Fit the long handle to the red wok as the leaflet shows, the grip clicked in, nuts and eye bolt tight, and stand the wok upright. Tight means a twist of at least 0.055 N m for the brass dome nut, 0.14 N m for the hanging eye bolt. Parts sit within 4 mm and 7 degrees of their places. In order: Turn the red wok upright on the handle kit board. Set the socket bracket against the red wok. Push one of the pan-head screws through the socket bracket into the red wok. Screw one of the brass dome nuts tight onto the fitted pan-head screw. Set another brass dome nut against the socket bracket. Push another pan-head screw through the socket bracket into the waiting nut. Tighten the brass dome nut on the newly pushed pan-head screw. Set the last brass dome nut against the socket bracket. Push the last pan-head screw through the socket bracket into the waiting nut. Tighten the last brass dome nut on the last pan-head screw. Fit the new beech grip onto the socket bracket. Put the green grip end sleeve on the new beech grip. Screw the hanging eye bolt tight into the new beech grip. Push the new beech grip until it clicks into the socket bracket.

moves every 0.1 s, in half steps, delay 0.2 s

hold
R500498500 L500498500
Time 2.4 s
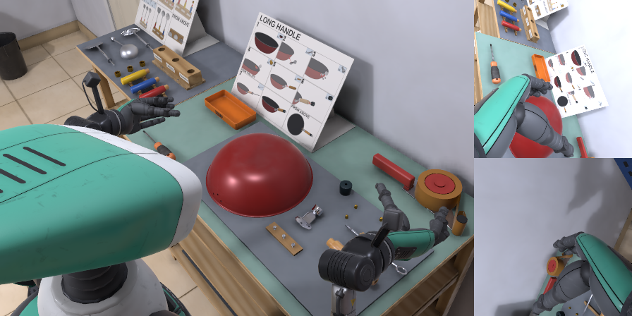C543 R564659384524511597590536474096t515488623i521606624m504606625r487607622l472604602e514704285 L448659465596519522528463411096t515512623i521394624m504394625r487393622l472396602e387705379

Re507508507 Le500506511
L499500501
R500502500e507512510 L500502503e500512514
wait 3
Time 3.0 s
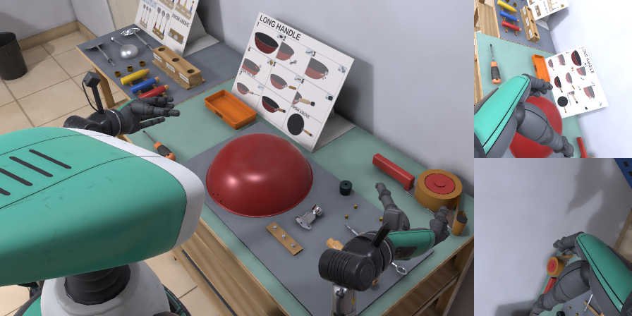C543 R564659384524511597590536474096t515488623i521606624m504606625r487607622l472604602e515705286 L448659465596519522528463411096t515512623i521394624m504394625r487393622l472396602e387707381

hold
hold
B500501500
B500505499
B499512498
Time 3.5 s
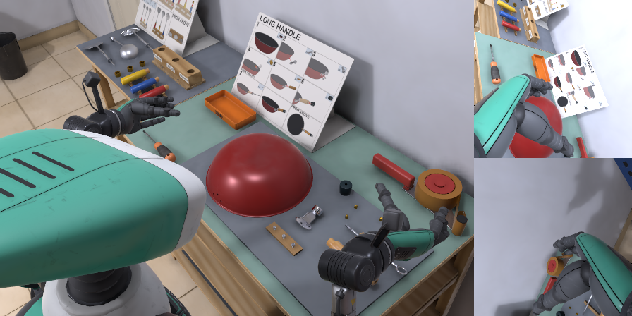C543 R564659384524511597590536474096t515488623i521606624m504606625r487607622l472604602e515706286 L448659465596519522528463411096t515512623i521394624m504394625r487393622l472396602e387707381

B498518497
B497524497
B497531496
B497537495
B497541494
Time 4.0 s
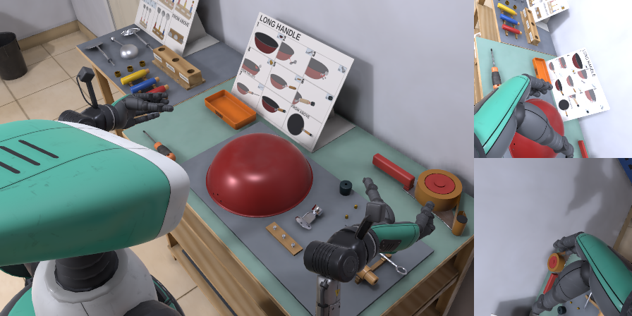C543 R558660389524511596589536473096t515488623i521606624m504606625r487607622l472604602e509706291 L443659471596519521527463411096t515512623i521394624m504394625r487393622l472396602e382707387

B496545493
B496549492
B495552492
B495554492
B495556492
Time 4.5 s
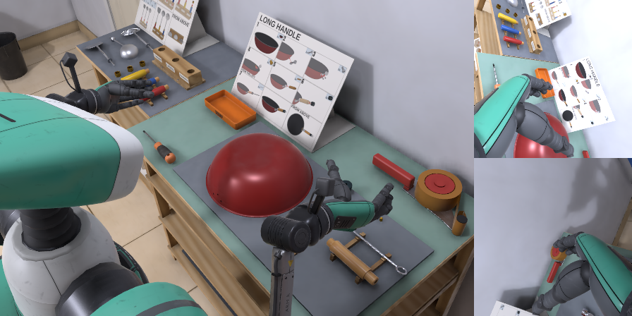C543 R542659402527511596589536471096t515488623i521606624m504606625r487607622l472604602e492706305 L429659487596519519525463410096t515512623i521394624m504394625r487393622l472396602e367707404

B495557492
B495557492
B495555492
B496554492
B496551492
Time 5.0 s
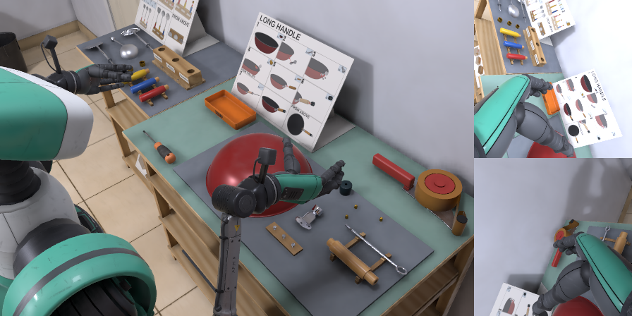C543 R523659420530511595588536468096t515488623i521606624m504606625r487607622l472604602e470706323 L412659508597519516522463410096t515512623i521394624m504394625r487393622l472396602e348707426

B496548493
L501498499 B496544494
B496540494
B497534495
B497529496
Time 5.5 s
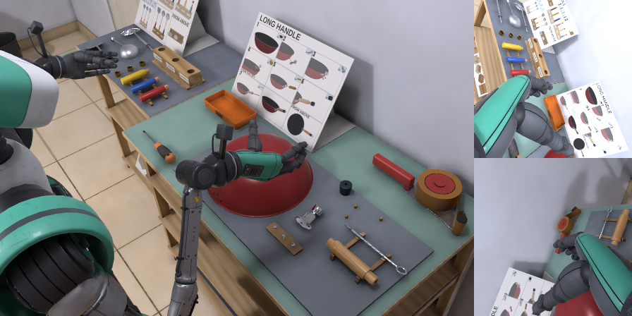C543 R506659435532511594587536466096t515488623i521606624m504606625r487607622l472604602e451706341 L398659527597519513520463409096t515512623i521394624m504394625r487393622l472396602e332707447

B498523497
B499516497
B499509498
hold
hold
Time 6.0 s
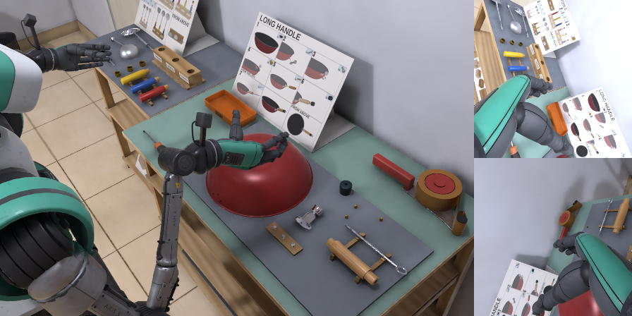C543 R499659443534511594587536465096t515488623i521606624m504606625r487607622l472604602e440706351 L392660536597519512518463409096t515512623i521394624m504394625r487393622l472396602e323707458

hold
hold
hold
hold
hold
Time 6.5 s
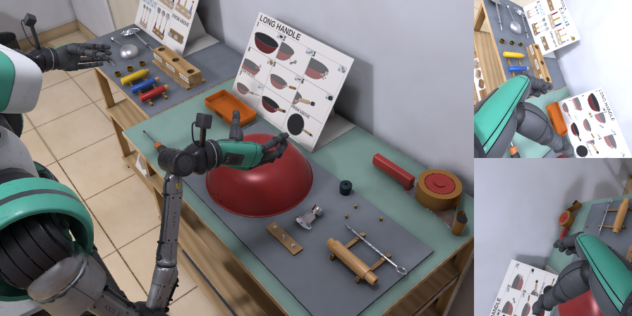C543 R499660443534511594586536465096t515488623i521606624m504606625r487607622l472604602e440706351 L392659536597519512519463409096t515512623i521394624m504394625r487393622l472396602e323707459

hold
Lt509495502i500496498m500499500
Lt540471500i501488494m500489498r500496499l500499499
Lt558440485i504472483m500473493r498485494l497496497
Lt547416465i505465474m500465486r497477489l493488491
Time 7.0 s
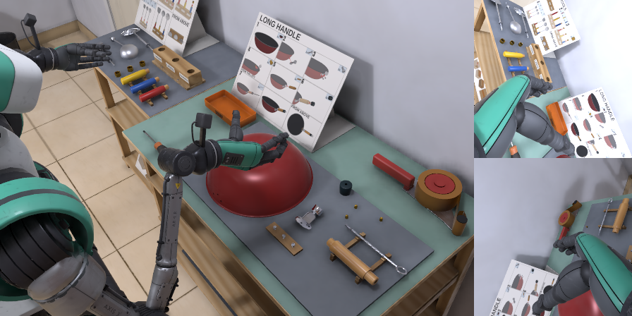C543 R499660443534511594586536465096t515488623i521606624m504606625r487607622l472604602e440706351 L392659536597519512519463409096t521509624i521394624m504393625r487393622l472396602e323707459

Lt506413453i505471476m500471483r496474484l489482485
Lt482440465i502486487m501485489l491484485
Lt483474484m501491492l494490489
Lt489492497i500502501m500497497l498497496
Lt500500501i499523513m500511507r500505503l500501500
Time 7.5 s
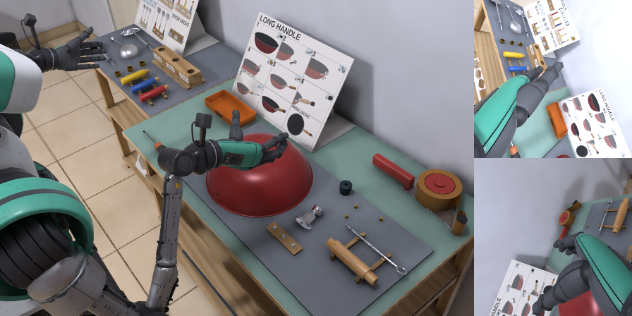C543 R499659443534511594586536465096t515488623i521606624m504606625r487607622l472604602e440706351 L392659536597519512519463409030t562400576i526357598m505352607r483362604l461378586e323707459

Lt503503502i497546513m500538514r502524511l502513510
Lt503504503i497550505m500554507r503545508l505533513
Lt502503502i498536495m500544498r503548498l506544505
Lt502503502m500525495r502534491l505535497
Li500506497m500510497l503519495
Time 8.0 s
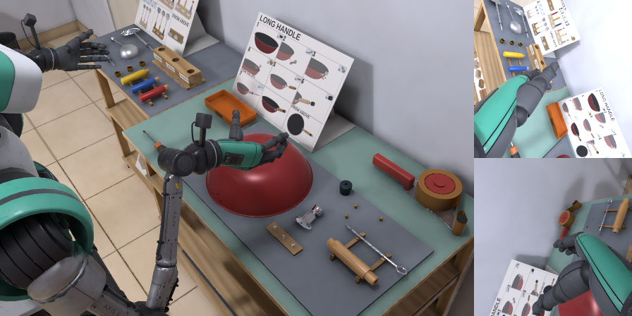C543 R499659443534511594586536465096t515488623i521606624m504606625r487607622l472604602e440706351 L392659536597519512518463409000t563402579i523412609m504404616r486406613l465410599e323707459

Li500503498m500506497l501507498
Rt500501500i500499500m500499500r500499500l500499500 L501500499m500504497l501505497
R486518491511496509500t500506501i500494501m500493500r500493500l500495503 L534510490510510507500
R468542478525490521500t500511501i500489501m500488500r500488500l500492504 L579526475523524519500
R456558468532488528500t500515501i500486501m500488500r500488500 L606536466530534526500
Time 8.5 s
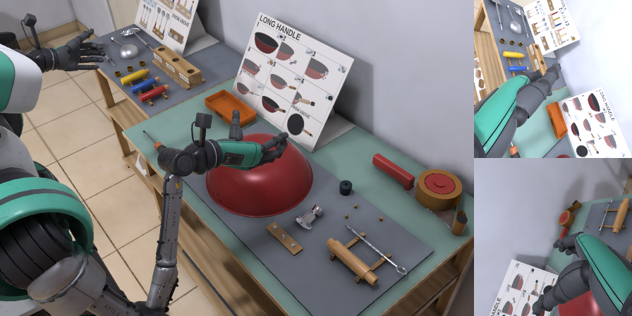C543 R498661442532509594586539467096t515490624i521603625m504604625r488604622l472603603e438707350 L395660535597521510517466407000t565404580i523419605m505416611r487421606l469431591e322707459

R454560466536488529500t500513500i500488500m500488500r500488500l501493503e406512426 L613538465533536529500
R456564470535488528500t500512500i500489500m500488500r500488500l501493503e405500422 L614538464533536529500
R457570472532488528500t500506500i500489500m500488500r500488500l500489503e408490422 L616538465532536528500
R457572472532490528500t500506500i500495500m500495500r500495500e415478424 L616538465533536526500
R457576472530490526500t500505500i500496500m500495500r500496500 L616538462535536528500
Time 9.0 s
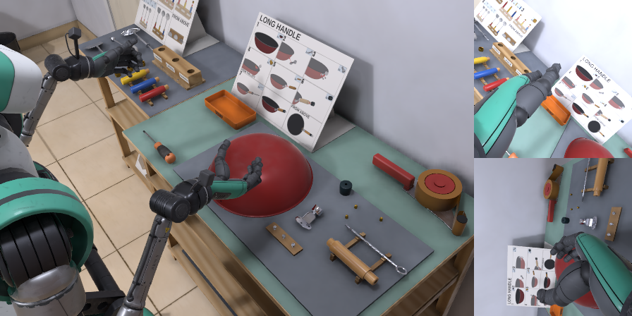C543 R486675435523489597576564490062t515508624i521585626m504586625r488586622l473592608e418709335 L421670526590543490493493401000t565405580i523419605m505416611r487421606l468432591e322704466

R458578473530488524500l500497500 L617536461535534528500
R461580476530488524500t500505500i500496500 L617538461533534526500
R464580476529490525500t500499500i500499500l500500499 L617538461533536526500
R462580478528490523500t499500500l500499499 L616538462533536529500
R464580479526490522500t500499500l500499500 L617538461533536529500
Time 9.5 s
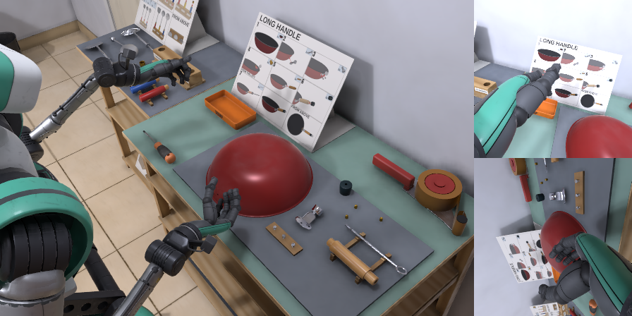C543 R475695428519466592558579517049t515515624i521578626m504579625r488580622l472583610e401701315 L451682515571568480459516410000t565405580i523419605m505416611r487421606l468432591e333698484

R465580478525490521500 L619536460533536526500
R467580479525490521500 L619536460533536526500
R468582481523492519500e568480482 L619538460533534526500
R469582479523492519500e555494500 L620538458535534525500
R467582482523490519500e558502512 L619538457535536525500
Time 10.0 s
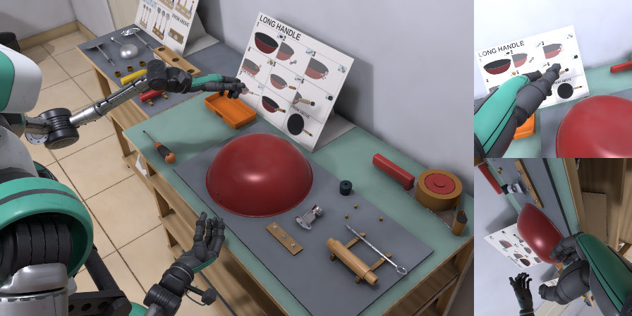C543 R466716422521449583539582541050t515514624i521579626m504579625r488580622l472582609e412691301 L481694505543589484427524436000t565405580i523419605m505416611r487421606l468432591e360690492

R468580483521490519500e550510521 L616536457533536526500
R471578484519492518500e540516531 L612536458532534525500
R478558488515494513500e529516528 L584526467525524518500
R489526494e517508515 L540510484513512507500
Re506502503 L509502497
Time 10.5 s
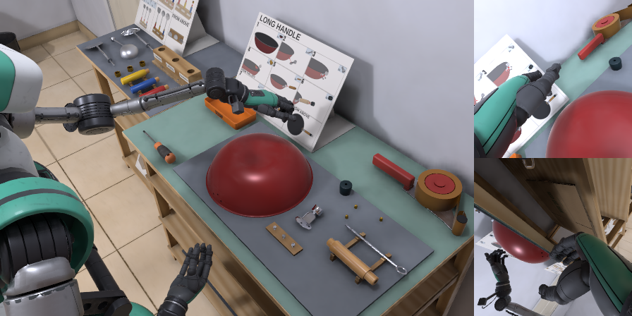C543 R458737417525437573522578559050t515514624i521579626m504579625r488580622l472582609e425692305 L510705494518598502406518470000t565405580i523419605m505416611r487421606l468432591e392675485

hold
hold
hold
R499500499 L514532512500498500500
R494502497 L526564525500496500500
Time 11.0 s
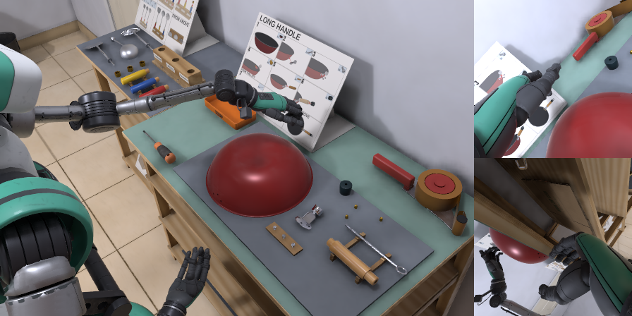C543 R457738417525436573521577560050t515514624i521579626m504579625r488580622l472582609e427693307 L512705493517599504405517473000t565405580i523419605m505416611r487421606l468432591e397671482

R492502497 L525576523500496500500
R492502497 L517570515
R490502498500498500500 L503560503501498499500e509498486
R490502498 L490544493e490516504
R492500497 L476524487e468536519
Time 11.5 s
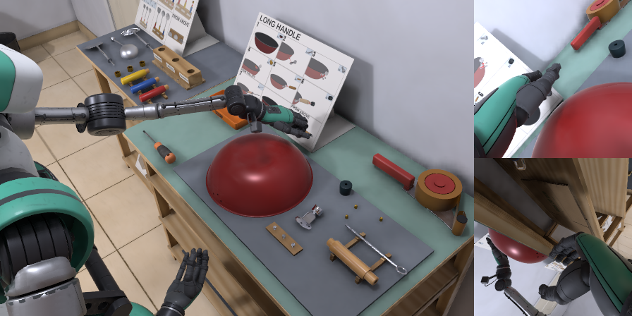C543 R455739416525436573521577560050t515514624i521579626m504579625r488580622l472582609e427693307 L517722498516599505406517471000t565405580i523419605m505416611r487421606l468432591e403669475

R492500497 L467510476e454544527
R492502497 L454502472
R490504498 L447504467
R490502498500498500500 L444502467i500503500
R492502497 L443502466
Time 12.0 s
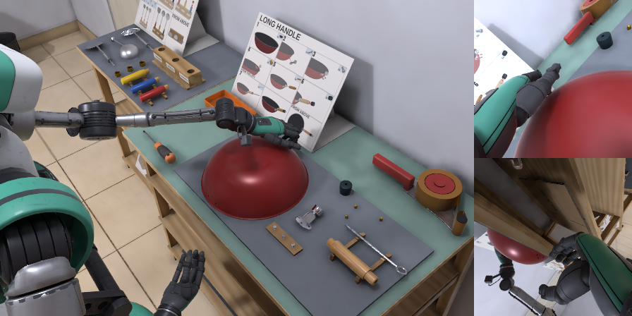C543 R453740415524436573520577561050t515514624i521579626m504579625r488580622l472582609e426693306 L507726492517598506406518470000t565405580i523417605m505416611r487421606l468432591e391679481

R493502496 L443506466i500505499
R492502497 L442508467
R490500498 L440508466i501506499
R490500498 L440508466i501507499
R492502497 L442508464
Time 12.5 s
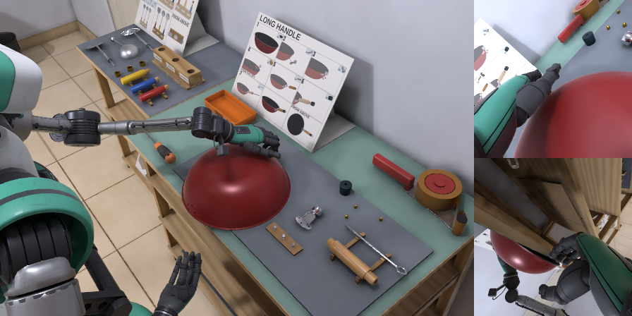C543 R451740414524436573520577561050t515514624i521579626m504579625r488580622l472582609e426693306 L495725484518598506406519470000t565405580i523417605m504415611r487421606l468432591e380687485

R493502498501498499500 L446510469i500507500
R496500498 L464510479
Li499506500
R500500500
hold
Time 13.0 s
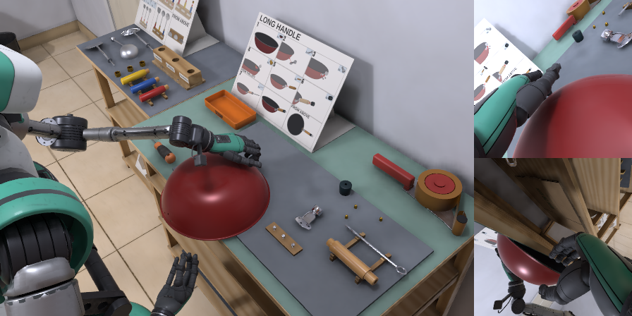C543 R449741414523436573520577561050t515514624i521579626m504579625r488580622l472582609e425693306 L483725477518598505406519470000t565405580i524421604m504416611r487421606l468432591e369692487

Li500502501
R504498502 L503506503 B498501501
R511498503 L511506503 B495501502
R517498503500502500500 L518504505i500501501 B492502502
R520500503 L523504504501502501500 B489502503
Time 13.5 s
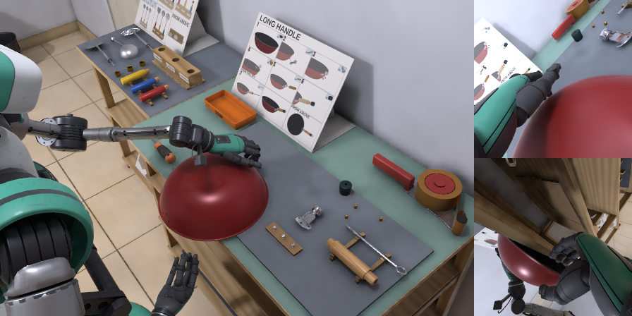C543 R449741414523436573519577561050t515514624i521579626m504579625r488580622l472582609e425693306 L483726477517598505406518470000t565405580i523421604m504416611r487421606l468432591e369692487

R522500506 L525504504 B487503504
R522498506500502500500 L527502502500502500500i500500501 B487503504
R522500506 L525504504 B489503503
R518500505 L523504504499502501500 B490502503
R516500502 L517504503 B493502502
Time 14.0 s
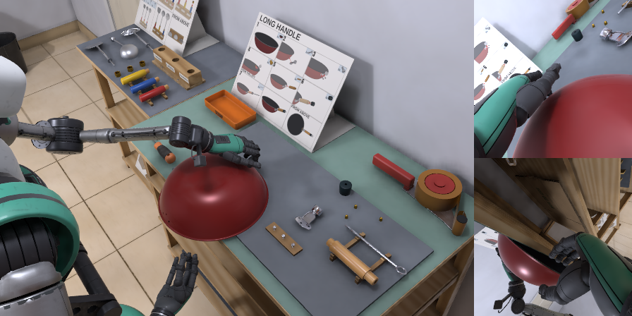C543 R449740414523436573520576561050t515514624i521579626m504579625r488580622l472582609e423694306 L482726477517598505406518470000t565405580i523420605m504416611r487421606l468432591e368690483

R508500500 B496501501
L504504502
hold
Li500502500
hold
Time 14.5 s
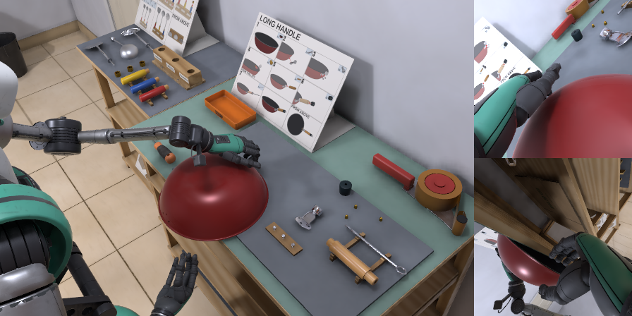C543 R449741414523436573519577561050t515514624i521579626m504579625r488580622l472582609e421694306 L482726477517598505406518470000t565405580i523419605m504416611r487421606l468432591e367689481

Li500502499
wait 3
R502500520t500504500i500496500m500496500r500496500l500497500 L507458507500500500500
R506502538t500505500m500495500r500495500l500496500 L508418517500502500500
R507500545t500501500i500499500m500499500l500496500 L490410536500506500500i500500501
R507500543t501511498i500494499m500497499 L463432554501508501500i500499500
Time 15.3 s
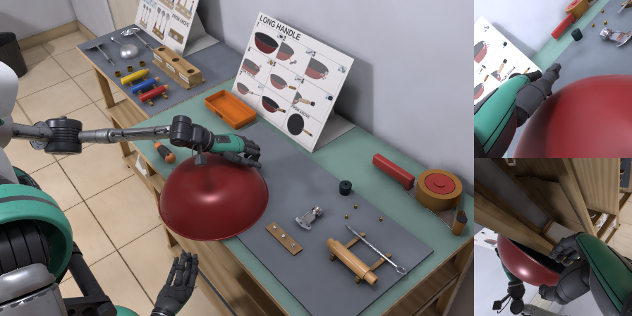C543 R449741415523436573519577561049t515515624i521578626m504578625r488579622l472581609e421695306 L483723477517598505406517470000t565405580i523421604m504416611r487421606l468432591e368688481

R506496536t500501500i500499500m500499500e511510520 L437450570500512500500
R505492526t500507499i500495499m500497499e515504513 L420460581499516501500i500499500
R504488516t499497501i500502500m500500501e510500505 L413466585500518503500
R501486510e501498499 L411466586500520503500
R501484507e500496497 L411468586500518503500
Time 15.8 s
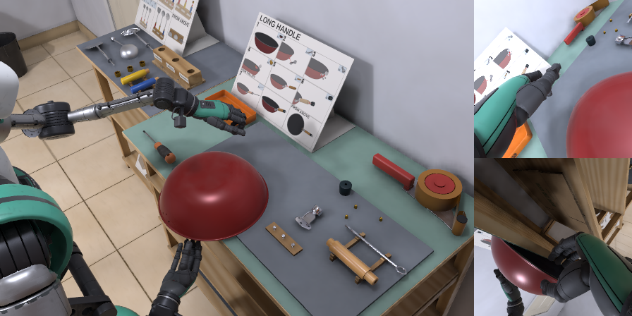C543 R451740426523435573519576562037t515522624i521573625m504574625r488575622l472577609e423699313 L472706493517598504404517479000t565405580i523420605m505416611r487421606l468432591e358682493

R501484504e502496496 L411468586499518501500
R501484504t500499500e502496496 L411468586499518501500
R501484504e500498494 L411468589500518503500
R503484506e500498497 L411468589500518503500
R503486506e500498497 L412468588498518504500
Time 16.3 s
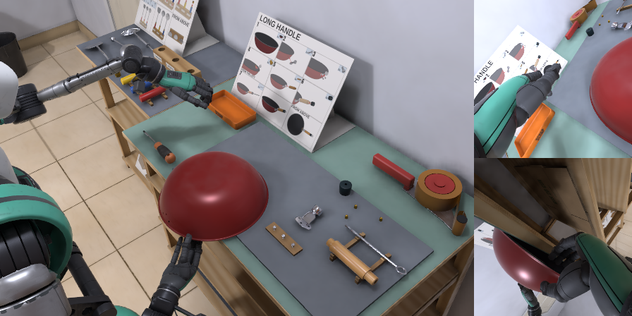C543 R451736428523436573519577561040t515520624i521575625m504574626r488575622l472577609e423698312 L446696518516599501401516497000t565405580i523420605m505416611r487421606l468432591e333672504

R503484506500502500500e500498497 L412468588498518504500
R500486506e500498497 L417470581500516503500
R500490503e500500497 L446480551500510500500
R500496500e499500499
L499502501
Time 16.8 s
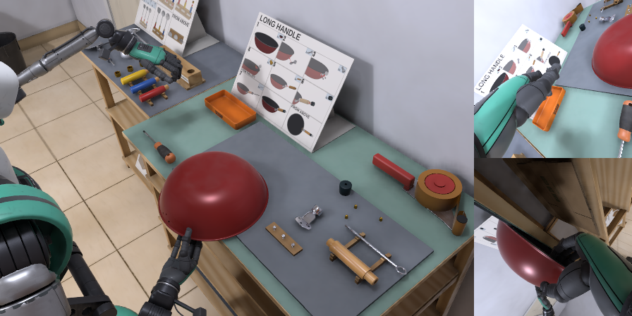C543 R452732429523436573520577561040t515519624i521575625m504574626r488575622l472577609e423697311 L425689538514599499402514512000t565405580i523420605m505416611r487421606l468432591e324665506

hold
Rt500503500i500498500m500496499r500497500l500498500
Rt500505500i500496500m500494499r500495500l500496500
Rt500505500r500495500l500496500
Rt500505500i500496500m500495500r500495500l500496500
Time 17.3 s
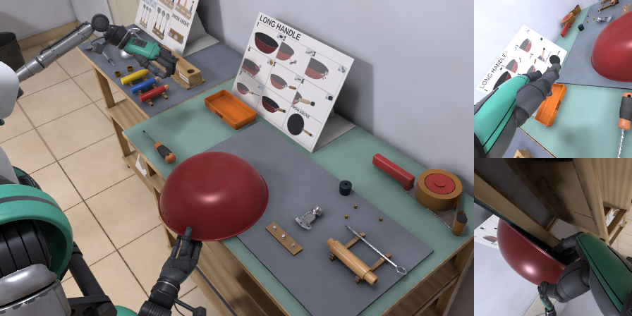C543 R452732429523436573520577561039t515520624i521574625m504574626r488575622l472577609e423697311 L423688540514599498402514513000t565405580i523420605m505416611r487421606l468432591e324665506

Rt500504500i500496500m500496500r500495500l500495500
Rt500504500i500496500m500496500r500495500l500495500
Rt500505500i500496500m500495500r500495500l501500500
Rt500505500i500496500m500496500r500495500
Rt500504500i500496500m500496500r500495500l500501500
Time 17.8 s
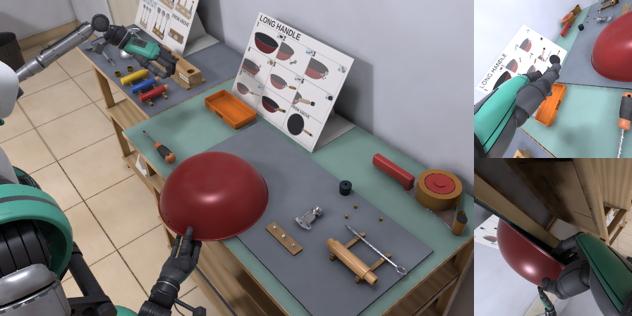C543 R452732429523436573520577561025t515527625i521568625m504565625r488566622l472571610e423697311 L423688540514599498402514513000t565405580i523420605m505416611r487421606l468432591e324665506

Rt500505500i500496500m500495500r500495500
Rt500505500i500496500r500497500
Rt500505500i500496500m500495500r500500499
Rt500505500i500496500m500495500r500500499
Rt500505500i500496500m499500500
